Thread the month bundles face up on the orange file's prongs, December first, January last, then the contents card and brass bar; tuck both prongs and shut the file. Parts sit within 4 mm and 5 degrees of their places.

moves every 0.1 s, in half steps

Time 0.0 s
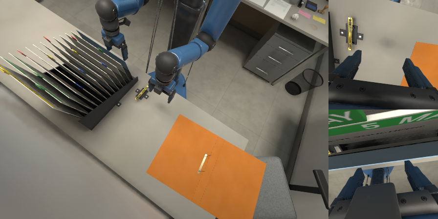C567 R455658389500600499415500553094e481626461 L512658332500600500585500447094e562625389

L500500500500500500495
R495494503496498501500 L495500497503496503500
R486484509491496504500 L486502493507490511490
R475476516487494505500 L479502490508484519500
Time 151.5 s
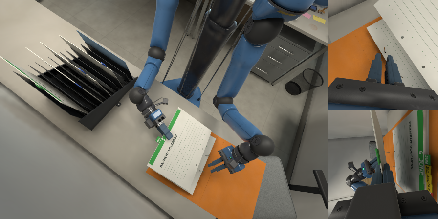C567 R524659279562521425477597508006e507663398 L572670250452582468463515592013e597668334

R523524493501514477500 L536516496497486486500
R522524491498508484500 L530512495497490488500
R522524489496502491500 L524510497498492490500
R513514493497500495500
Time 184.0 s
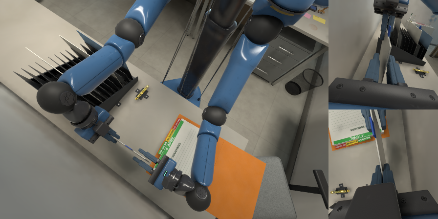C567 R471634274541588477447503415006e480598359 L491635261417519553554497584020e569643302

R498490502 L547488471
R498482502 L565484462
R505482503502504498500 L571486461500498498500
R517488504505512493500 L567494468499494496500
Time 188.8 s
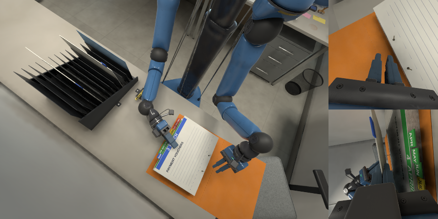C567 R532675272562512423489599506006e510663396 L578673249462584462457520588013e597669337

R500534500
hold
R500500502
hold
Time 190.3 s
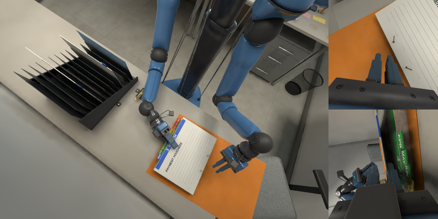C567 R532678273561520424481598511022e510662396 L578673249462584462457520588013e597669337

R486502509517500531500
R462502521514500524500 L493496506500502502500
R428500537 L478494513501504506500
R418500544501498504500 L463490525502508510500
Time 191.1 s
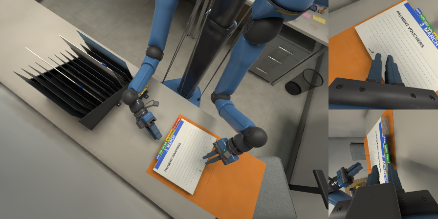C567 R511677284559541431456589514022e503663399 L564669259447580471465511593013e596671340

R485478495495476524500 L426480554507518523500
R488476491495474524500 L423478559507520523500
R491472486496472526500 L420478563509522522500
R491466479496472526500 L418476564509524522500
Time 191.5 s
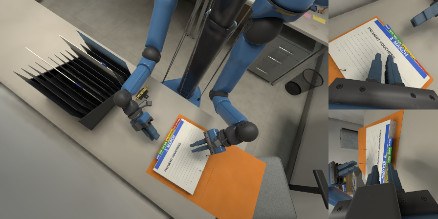C567 R508672282564550441439579501022e499657390 L547665273431571484478501598013e594672345

R492462475496472526500 L417476566509524522500
R488458474496472526500 L417474568510522524500
R483454471496472526500 L417474568510522524500
R477448470496472526500 L415472569510524524500
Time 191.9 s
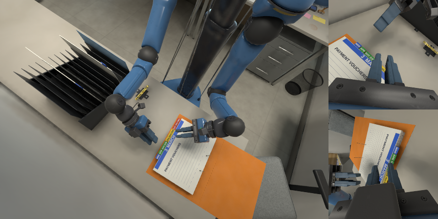C567 R505663276564561453426565483022e495644377 L529659288419559502496491600013e592673349

R469444472493472524500 L415472569510524526500
R460440476493472522500 L417472568510524526500
R452438480493472522500 L419472568510524524500
R445436484491472523500 L419474568509524522500
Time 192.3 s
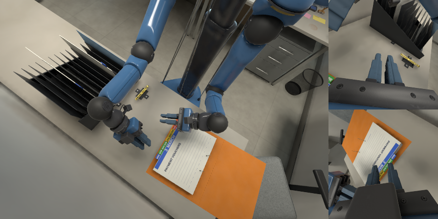C567 R497650271562570464422550464022e489625365 L511653303412542522517485597013e590673351

R438436490489472523500 L421474567511522522500
R436436496489472523500 L423474567511522522500
R435434503487472524500 L425474565509520522500
R436438508487472524500 L426476560507520523500
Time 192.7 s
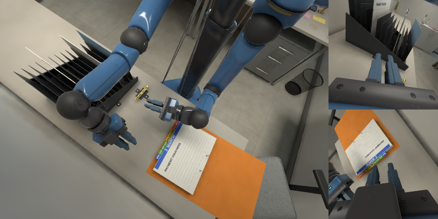C567 R483636270556577470425533443022e482604359 L494648318412525539535481592013e586673352

R438440514486474522500 L428478560507518521500
R442444517486474522500 L431480557508516517500
R445448519486476522500 L434482552507514515500
R451452519486478520500 L439486547505512513500
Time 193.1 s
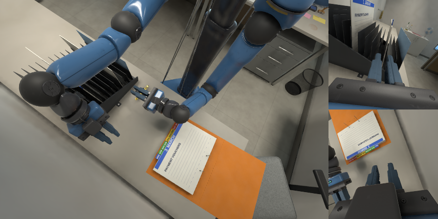C567 R470623273548583473434514427022e477591359 L479644331415511552549481585013e581672351

R455458520488478517500 L444490544503510512500
R461464519491482512500 L447492539502506508500
R469470515492486510500 L454498531
R480482511495490507500 L468502522
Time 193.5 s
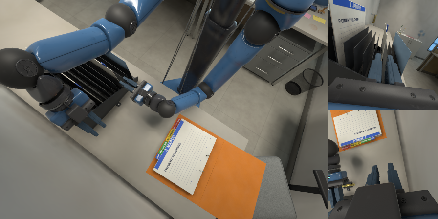C567 R461615278543586472444501417022e474587361 L468642340417505556555483582013e576671350

L486500509
R500498500
hold
hold
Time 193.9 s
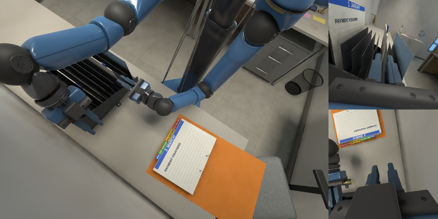C567 R460614278542587473445500416022e473586361 L466642341417505556554483582013e575670351

hold
L482500512
L465502525500502502500
L448502534
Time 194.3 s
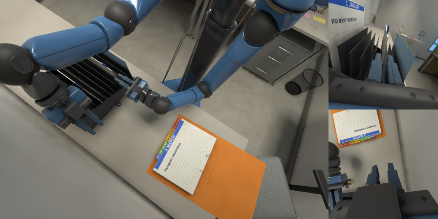C567 R460614278542587473445500416022e473586361 L462643344418505556555483582013e573670351

L441504538500500500500
L448502534
L461502527
L479500515
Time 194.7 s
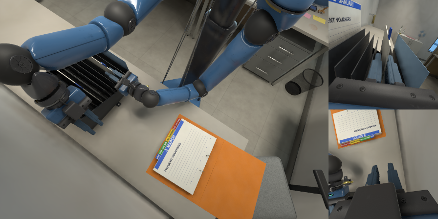C567 R460615278542587473445500416022e473586361 L451643351418505557555483582013e567668351

hold
hold
L502498498500500500487
hold
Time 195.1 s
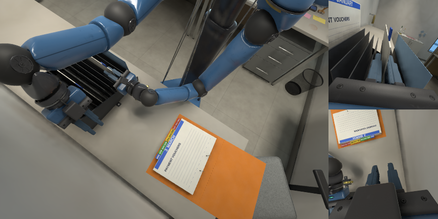C567 R460614278542587473445500416022e473586361 L450643352418505557555483582013e566668351

hold
L500500500
L500498500
L500482498
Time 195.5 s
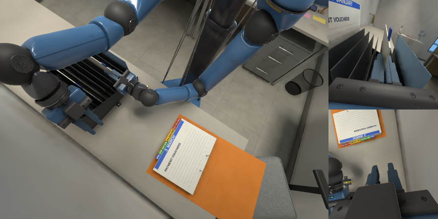C567 R460614278542587473445500416022e473586361 L450643352418505557555483582007e566668351

L497462497
L497444495
L499438496
L500448498
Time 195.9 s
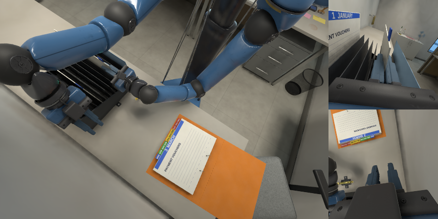C567 R460615278542587473445500416022e473586361 L450633351418506557555483582006e562666349

L500468500
L500484500
L500494500
hold
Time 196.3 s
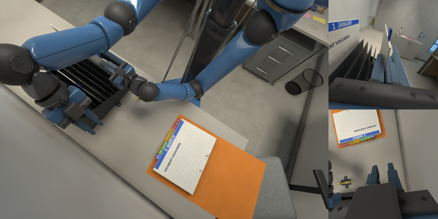C567 R460615278542587473445500416022e473586361 L450629351418505557555483582006e560665348

hold
L526498486
L552498468
L574500454502500502500
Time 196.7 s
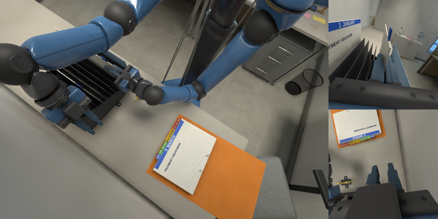C567 R460615278542586473445500416022e473586361 L457628346418505556555483582006e563666347

L586498445
L591498442
L591500442
L591500442
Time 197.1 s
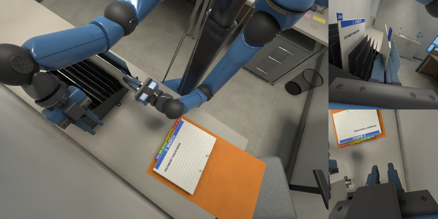C567 R460614278542587473445500416022e473586361 L477629333418505556555482582006e573669345

L591498442
L591498442
L593498442
L593500442
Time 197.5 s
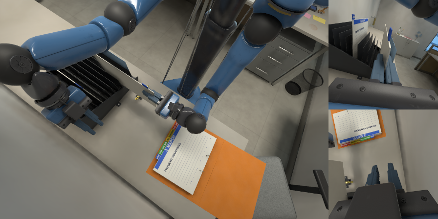C567 R460614278542586473445500416022e473586361 L497629319418505556555482582006e580670343

L591500442
L591498442
L587500439
L561504433498500500500
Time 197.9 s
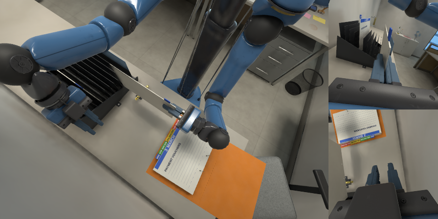C567 R460614278542587473445500416022e473586361 L515629306418505556555483582006e586669337

L529510428494500499500
L498514420491498498500
L477518417491498496500
L460518417489498496500
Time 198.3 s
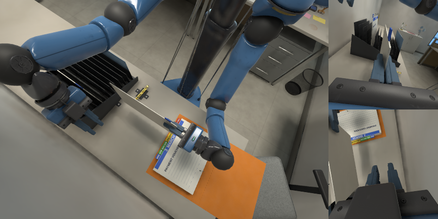C567 R460615278542587473445500416022e473586361 L514632288418510556554487583006e584664325

L448518417489498496500
R506502501 L441516421489498498500
R511508502 L435514425489498498500
R513514503502498500500 L435510431489498498500
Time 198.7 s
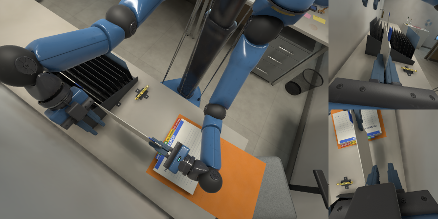C567 R462616278542587473445500416022e474588361 L500636271417516554554493584006e576654312

R513518501504498499500 L439504440492498500500
R512522499 L448496454494498501500
R512524499502500500500 L459490466495500503500
R508514500 L476490483
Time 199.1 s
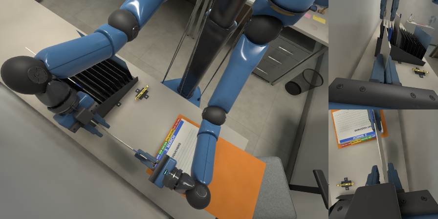C567 R464621278543587475446502416022e475592360 L490636262417518553554498584006e570644303

hold
hold
hold
hold
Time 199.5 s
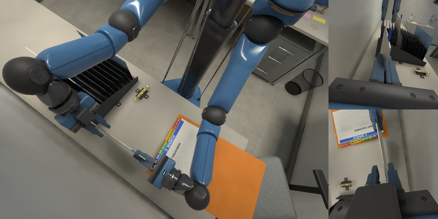C567 R464621278543587475446502416022e475592360 L490635262417518553554498584006e569643302

R509514496500500502500
R516532490503500503500
R526548486
R527554485
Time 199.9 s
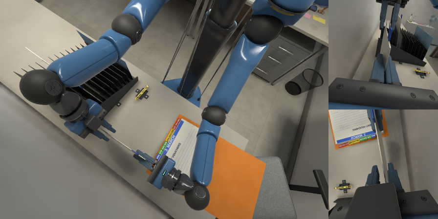C567 R468629275541588476446503416022e478594359 L490635262417518553554498584006e569643302

R524548488
R517530492
R508514498
hold
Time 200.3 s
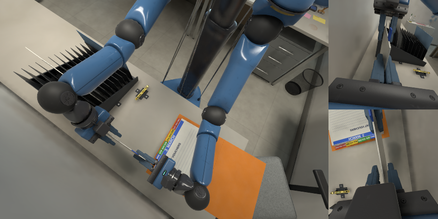C567 R471635274541588476446503416022e480598359 L490635262417518553554498584006e569643302

hold
R500500500500500500478
hold
hold
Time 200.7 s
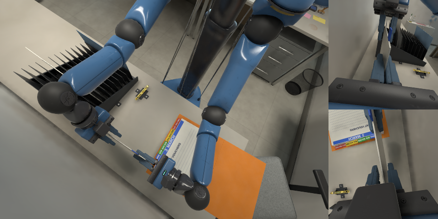C567 R471635274541588476446503416022e480598359 L490635262417518553554498584006e569643302

hold
hold
hold
L500500500500500500514
hold
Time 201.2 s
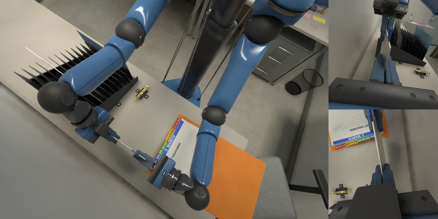C567 R471635274541588476446503416006e480598359 L490635262417518553554498584006e569643302

hold
hold
hold
hold
L504498499
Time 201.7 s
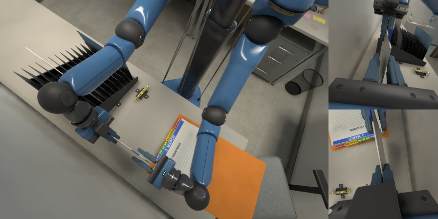C567 R471635274541588476446503416006e480598359 L490635262417518553554498584020e569643302

R500496502 L518494490
R498492502 L538490479
R498486500 L558486466
R500480502 L569486460
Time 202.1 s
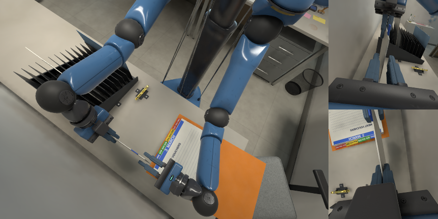C567 R471634274541588476446503416006e480597359 L497634257417518553554498584020e572641299

R511484504503506495500 L570490464499496496500
R522492507506514488500 L564500473498492492500
R533500509509522484500 L556508483496488491500
R542504511510526479500 L551514488495486489497
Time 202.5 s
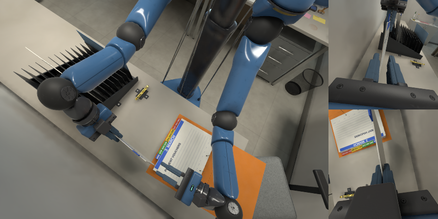C567 R475632275545586475438510422006e481603359 L511633250415523548549497587020e579641297

R550508511511526477500 L548518493497484486500
R554512512511526477500 L545522498496484484500
R556514512511526477500 L543526500496482484500
R556516514511526475500 L542528503494480485496
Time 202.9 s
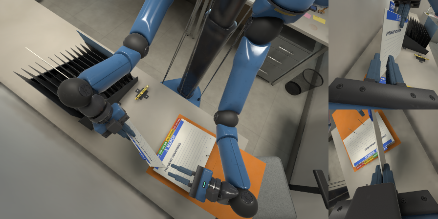C567 R486634277554579471427527438006e485616362 L521638249413534536536495593017e585647301

R556516514513526475500 L540530505494480483500
R557518516513526475500 L541532507496480482500
R555518514510524473500 L543532507496480482500
R551518515510524473500 L543532507494480483500
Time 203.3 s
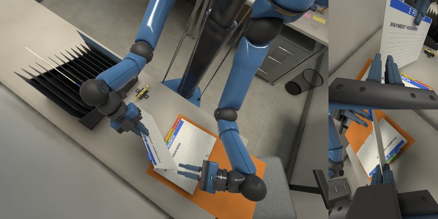C567 R499638280563570466424547456006e489630368 L530646250414546520520495598013e589654309

R545520516512524473500 L542534505494478483500
R540522515510524471500 L543534507494478483500
R536522512508524472500 L545532506494480483500
R531524511508524472500 L546532506494480483500
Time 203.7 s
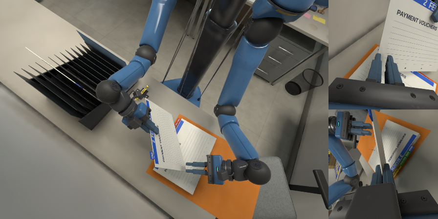C567 R508643282569559458429565474006e493642375 L540653251418558504504498600013e593660317

R530528507506524472500 L548532505494478483500
R527530502504524472500 L550532503496478482500
R526528496504526472500 L550530503496480482500
R523528495504526472500 L552528502496480482500
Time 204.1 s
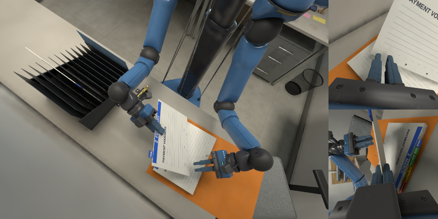C567 R514650283571545446441580489006e498652384 L551660251427568489487503599013e595665325

R521528493504526472500 L554528502496480481500
R521524491503524470500 L554528502496480481500
R522522491503524470500 L551524501496480482500
R522520491504524472500 L551524499496480482500
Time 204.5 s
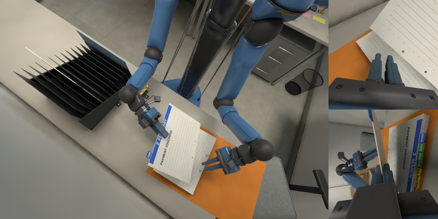C567 R519656281568531434459591501006e503659393 L563666251440576476473509596013e597667331

R520520489504522472500 L549522497496482482500
R522520489502520473500 L545520498496484482500
R522522491502516475500 L540518497496484484500
R522522491501514477500 L538516495497486486500
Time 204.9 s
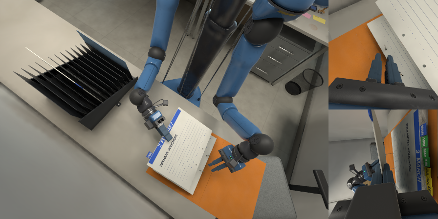C567 R524660278562520424479597508006e507663399 L573671250454582466462516591013e597669335

R522522489498508484500 L530512495497488488500
R522522489496502491500 L521510495498490492500
R513512493497500495500 L512506497
R503504497
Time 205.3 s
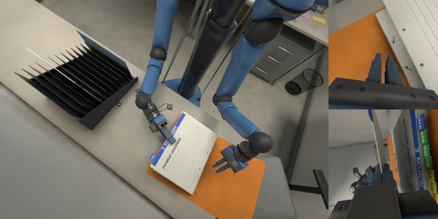C567 R528665276560513421488599507006e509664400 L578673249461584462457520588013e597670337

L500498502500500498500
R500498502
hold
R502498500
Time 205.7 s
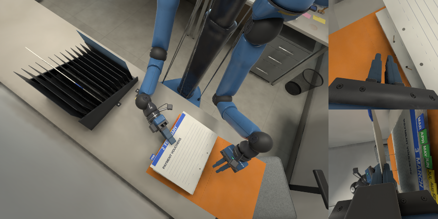C567 R528665276561513422488599507006e509664400 L578673249462584462457520588013e597670337

R513498493500498498500
R524498486499496496500
R524500486499496496500
R517502492
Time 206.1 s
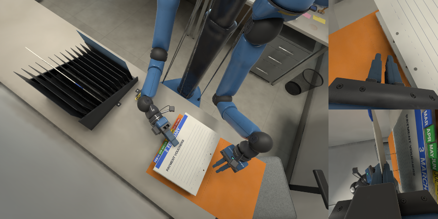C567 R532665273563512423489599507006e510663397 L578673249462584462457520588013e597670337

R505506497
R500512500
R500522502
R500532502
